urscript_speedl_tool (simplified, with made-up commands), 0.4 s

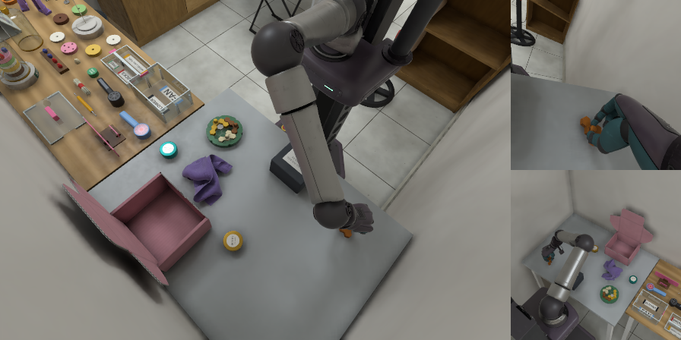R 298 795 225, 0 100 0, 98 0 21, 2, tips 15 33 124, 16 58 125, 7 43 72, -10 40 64, -21 39 57. Base. Camera 823, 3 90 43, 100 -4 0

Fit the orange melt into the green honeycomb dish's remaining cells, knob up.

speedl(in_tool([0.000, 0.000, -0.049, 0.00, 0.00, 0.00]), a=5)
rq_move(255)
set_thumb([-0.001, -0.013, 0.005])
set_index([-0.002, 0.013, 0.005])
set_middle([0.000, 0.001, -0.010])
set_ring([0.000, 0.000, -0.008])
set_little([0.000, 0.003, -0.006])
set_base([0.000, 0.000, 0.000])
